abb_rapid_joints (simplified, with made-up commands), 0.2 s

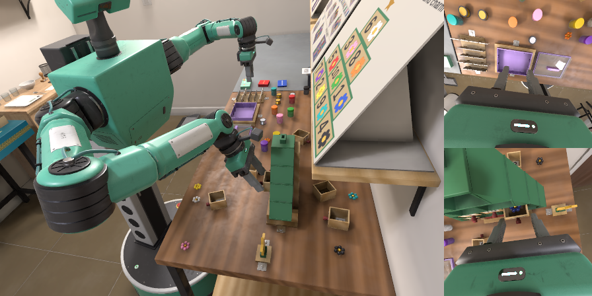R joints 100 36 -108 121 -121 69 -96, 568 -92 145, 50 9 -86, 18 -98 0, 57. L joints 115 98 -102 134 96 -101 46, 345 448 211, 0 1 -100, 15 -99 0, 40. Torso joints 607. Base. Camera 781 -629 697, -41 69 -59, 90 41 -14
T_ROB_R: MoveAbsJ [99.7,35.5,-107.8,120.7,-120.8,69.1,-96.5], v10, fine, tool0;
T_ROB_R: g_MoveTo 57.1;
T_ROB_L: MoveAbsJ [114.5,97.8,-102.2,134.0,95.7,-100.9,45.9], v10, fine, tool0;
T_ROB_L: g_MoveTo 40.0;
Set_torso [606.6];
Set_base [0.0,0.0,0.0];

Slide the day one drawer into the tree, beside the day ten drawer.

T_ROB_R: MoveAbsJ [99.7,35.7,-107.9,121.5,-121.0,69.3,-96.0], v30, fine, tool0;
Set_base [0.1,0.0,0.0];
